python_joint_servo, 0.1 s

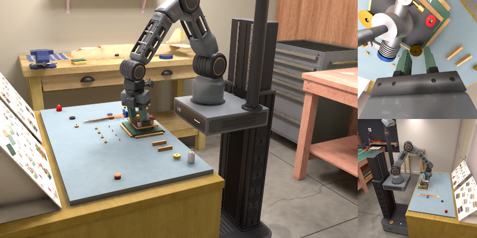R joints -17 26 115 -6 49 -23, 430 96 101, -12 -12 -98, -70 72 0, 31. Torso joints 531. Base. Camera 852 1285 550, -42 -84 -34, -90 44 2
arm.servo_j([-0.294, 0.448, 2.001, -0.111, 0.852, -0.398])
arm.gripper.move(0.031)
torso.move(0.531)
base.move(0.000, 0.000, 0.000)

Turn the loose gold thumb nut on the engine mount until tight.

arm.servo_j([-0.300, 0.390, 2.040, -0.090, 0.847, -0.364])
